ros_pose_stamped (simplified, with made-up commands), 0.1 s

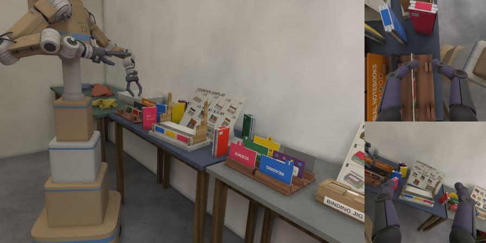R 306 -307 437, 81 55 -20, 58 -74 35, 126, tips 0 -74 146, 0 74 147. L 363 171 183, 24 -44 -87, -87 -49 1, 26, tips 0 21 146, 0 -21 146. Base. Camera 428 -1599 506, 14 95 -28, 99 -13 5
right_pose: {position: {x: 0.3061, y: -0.3072, z: 0.4372}, orientation: {x: -0.686, y: -0.356, z: -0.630, w: 0.072}}
right_gripper: {position: 0.1261}
right_thumb: {thumb_x: 0.0000, thumb_y: -0.0744, thumb_z: 0.1461}
right_index: {index_x: 0.0000, index_y: 0.0736, index_z: 0.1467}
left_pose: {position: {x: 0.3630, y: 0.1712, z: 0.1829}, orientation: {x: 0.836, y: -0.485, z: 0.219, w: 0.133}}
left_gripper: {position: 0.0256}
left_thumb: {thumb_x: 0.0000, thumb_y: 0.0214, thumb_z: 0.1461}
left_index: {index_x: 0.0000, index_y: -0.0208, index_z: 0.1464}
base: {forward: 0.0000, left: 0.0000, turn_left: 0.000}

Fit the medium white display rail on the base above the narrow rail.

right_pose: {position: {x: 0.3060, y: -0.3071, z: 0.4372}, orientation: {x: -0.686, y: -0.356, z: -0.630, w: 0.072}}
left_pose: {position: {x: 0.3536, y: 0.2254, z: 0.1773}, orientation: {x: 0.833, y: -0.485, z: 0.220, w: 0.147}}
left_gripper: {position: 0.0254}
left_thumb: {thumb_x: 0.0000, thumb_y: 0.0213, thumb_z: 0.1463}
left_index: {index_x: 0.0000, index_y: -0.0206, index_z: 0.1466}
base: {forward: 0.0001, left: -0.0001, turn_left: 0.000}
